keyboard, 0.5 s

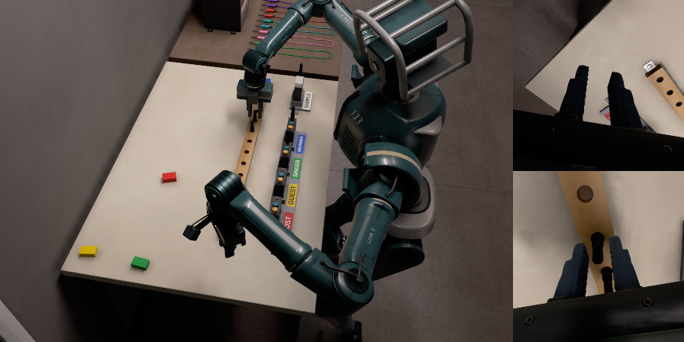R 6 1080 1217, 1 100 0, 98 -1 -19, 24. L -59 940 599, -1 100 0, -42 -1 91, 23. Base. Camera 1995, 1 75 66, 100 -1 0

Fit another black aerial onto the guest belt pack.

R> r8 x23
